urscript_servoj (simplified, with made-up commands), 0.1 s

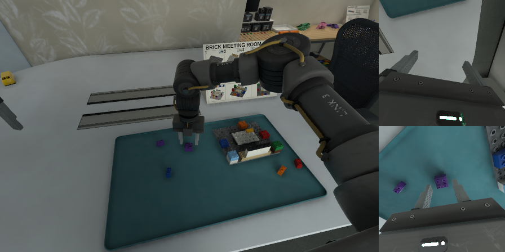R joints 98 13 -113 83 -70 10 0, 570 -132 52, 0 0 -100, -33 -94 0, 50. L joints 148 38 -132 116 -70 37 -138, 450 320 307, 0 0 -100, -90 43 0, 110. Torso joints 933. Base. Camera 129 -20 582, 69 -18 -70, -25 -97 0
right: servoj([1.7128, 0.2261, -1.9697, 1.4541, -1.2262, 0.1810, 0.0009])
right: rq_move(138)
left: servoj([2.5750, 0.6649, -2.3122, 2.0160, -1.2275, 0.6541, -2.4143])
left: rq_move(0)
set_torso([0.933])
set_base([0.000, 0.000, 0.0000])

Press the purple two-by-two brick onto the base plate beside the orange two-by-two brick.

right: servoj([1.6760, 0.2202, -1.9807, 1.4408, -1.2015, 0.1514, -0.0108])
left: servoj([2.5756, 0.6651, -2.3117, 2.0175, -1.2274, 0.6540, -2.4130])
set_base([0.000, 0.000, -0.0003])
